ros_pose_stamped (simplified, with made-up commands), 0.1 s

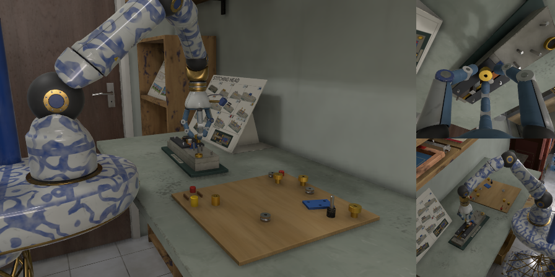R 496 233 91, 0 -1 -100, -97 -23 0, 34, tips 0 -25 147, 21 13 146, -22 12 147. Base. Camera 39 -784 351, 42 87 -24, 90 -44 -1
pose: {position: {x: 0.4965, y: 0.2335, z: 0.0914}, orientation: {x: 0.784, y: -0.620, z: 0.002, w: 0.005}}
gripper: {position: 0.0341}
thumb: {thumb_x: 0.0000, thumb_y: -0.0249, thumb_z: 0.1467}
index: {index_x: 0.0214, index_y: 0.0129, index_z: 0.1461}
middle: {middle_x: -0.0219, middle_y: 0.0124, middle_z: 0.1466}
base: {forward: 0.0000, left: 0.0000, turn_left: 0.000}

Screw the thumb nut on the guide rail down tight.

pose: {position: {x: 0.4964, y: 0.2334, z: 0.0914}, orientation: {x: 0.898, y: -0.439, z: 0.003, w: 0.005}}
gripper: {position: 0.0252}
thumb: {thumb_x: 0.0000, thumb_y: -0.0200, thumb_z: 0.1467}
index: {index_x: 0.0185, index_y: 0.0109, index_z: 0.1471}
middle: {middle_x: -0.0180, middle_y: 0.0104, middle_z: 0.1466}
